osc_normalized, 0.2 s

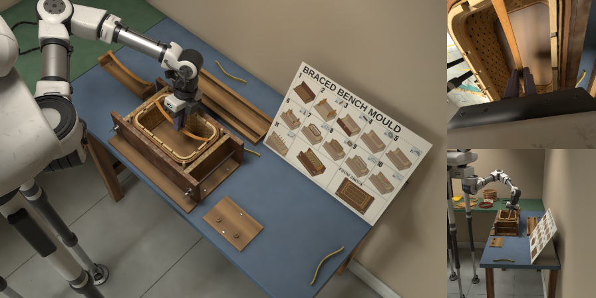R 574 57 119, -28 -6 -96, 94 21 -28, 10. Base. Camera 219 -701 1264, 30 45 -84, 82 -57 -1

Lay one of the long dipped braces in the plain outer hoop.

[0.008, 0.000, -0.008, 0.006, -0.004, 0.000, 1.00, 0.000, 0.000, 0.000]
